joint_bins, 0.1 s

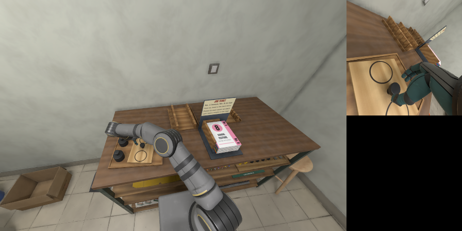R joints -25 61 38 58 -61 98 136, 482 270 76, 0 -1 -100, 26 -97 0, 46, tips 13 10 104, 18 69 105, 3 69 105. Torso joints 576. Base. Camera 22 146 695, 73 -13 -67, -17 -99 0

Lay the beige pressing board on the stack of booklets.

127 131 127 128 128 125 130 145 128 128 128 128 128 128 128 128 128 128 128 128 128
